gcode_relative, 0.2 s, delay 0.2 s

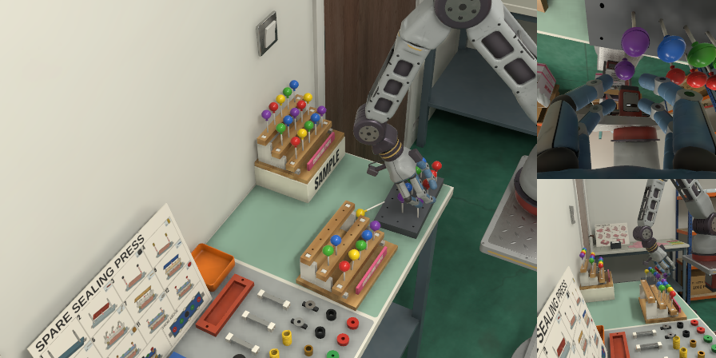R 529 108 108, -54 -17 -82, 29 -96 0, 31, tips 19 -24 147, 18 23 146, -18 23 147, -18 -23 147. Base. Camera 158 1352 1350, 41 -61 -68, -86 -51 -7

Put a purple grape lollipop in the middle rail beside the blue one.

G91 G1 X-0.1 Y0.2 Z-1.0 A0.0 B0.0 C0.0 S31.0
